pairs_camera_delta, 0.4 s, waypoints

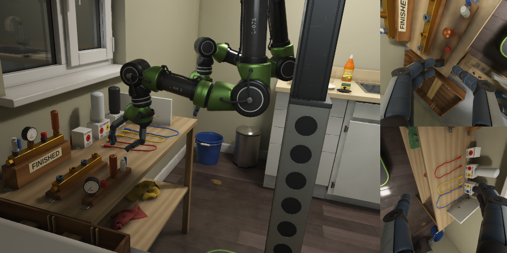R -30 -107 1276, -62 66 44, -72 -69 2, 126, tips 0 -75 146, 12 74 147, -12 74 147. L -219 54 996, -53 80 27, 85 49 21, 33, tips 0 25 146, 12 -24 147, -12 -24 147. Base. Camera 1377, 5 -94 -34

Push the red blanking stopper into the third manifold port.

R: position x=+1 y=+0 z=+0 rotation rx=+0.0 ry=-0.1 rz=+0.1 index index_x=+0 index_y=+0 index_z=+0 middle middle_x=+0 middle_y=+0 middle_z=+0 | L: position x=+1 y=-1 z=+0 rotation rx=+0.0 ry=+0.0 rz=+0.1 grip=+1 thumb thumb_x=+0 thumb_y=+0 thumb_z=+0 index index_x=+0 index_y=+0 index_z=+0 middle middle_x=+0 middle_y=+0 middle_z=+0 | base forward=+35 left=+18 turn_left=+0.1
